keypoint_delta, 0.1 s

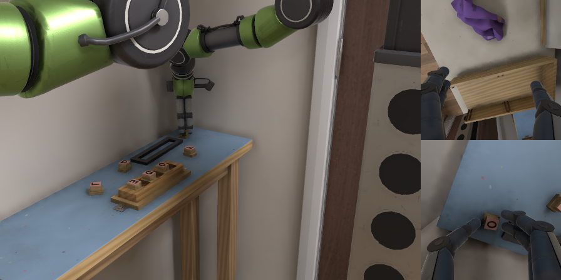R -67 454 1260, 4 99 -14, 5 -14 -99, 32, tips 0 -25 146, 12 24 147, -12 24 147. L -379 265 294, -4 100 0, -64 -3 77, 126, tips 0 75 145, 12 -74 147, -12 -74 147. Base. Camera 484, 0 37 93, 100 0 0

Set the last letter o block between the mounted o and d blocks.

R500504500500501505501500496i500500500m500500500 L500500500501499499501500499 B500500500
